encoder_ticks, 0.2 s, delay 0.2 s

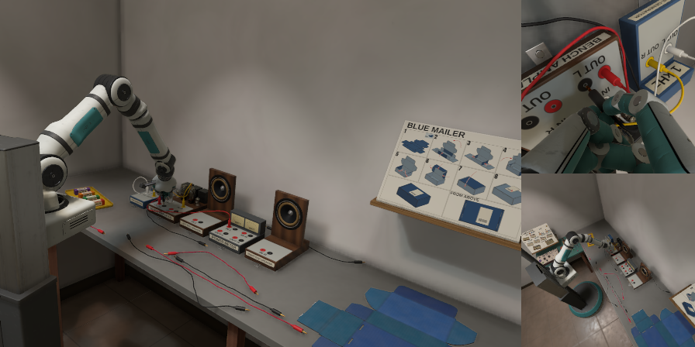R joints 9 45 99 76 25 -76, 726 0 103, 50 34 -80, 86 -12 49, 22, tips 0 24 110, 6 -4 142, -16 -19 81, -7 6 143, -16 -5 147. Torso joints 704. Base. Camera -771 -934 787, 91 29 -30, 33 -94 9
2151,2565,3176,2917,2335,1185,22,0,24,110,6,-4,142,-16,-19,81,-7,6,143,-16,-5,147,704,0,0,2048

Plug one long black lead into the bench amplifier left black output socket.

2148,2583,3157,2904,2330,1198,19,0,28,100,-3,2,135,-12,-17,93,2,-1,136,-15,-5,147,704,0,0,2048
